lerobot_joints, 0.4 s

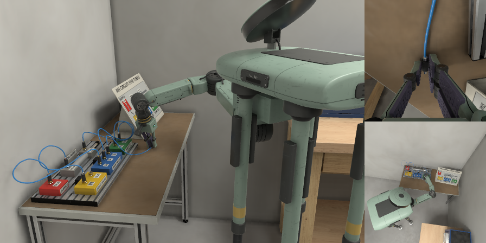R joints 12 107 -99 99 -88 93 -41, 694 242 826, 21 -27 -94, 81 59 1, 13. Torso joints 599. Base. Camera -723 735 1462, 86 -40 -33, -43 -90 -2
{"j1.pos": 12.4, "j2.pos": 107.3, "j3.pos": -99.2, "j4.pos": 99.1, "j5.pos": -87.7, "j6.pos": 93.2, "j7.pos": -41.2, "grip.pos": 10, "t1.pos": 598.9, "forward.pos": 0.0, "left.pos": 0.0, "turn_left.pos": 0.0}

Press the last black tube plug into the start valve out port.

{"j1.pos": 13.5, "j2.pos": 108.8, "j3.pos": -96.0, "j4.pos": 99.5, "j5.pos": -84.6, "j6.pos": 94.2, "j7.pos": -41.2, "grip.pos": 0, "t1.pos": 598.9, "forward.pos": 0.0, "left.pos": 0.0, "turn_left.pos": 0.0}
